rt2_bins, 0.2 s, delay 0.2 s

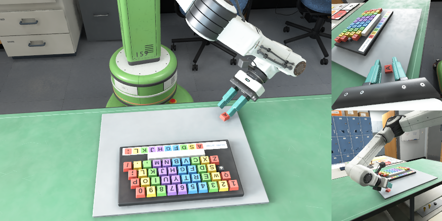R 704 134 54, 27 -75 -60, -94 -33 -1, 33. Base. Camera 1290 -222 722, -67 18 -72, 26 97 0

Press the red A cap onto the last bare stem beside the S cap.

0 128 128 122 128 128 128 166 128 128 128
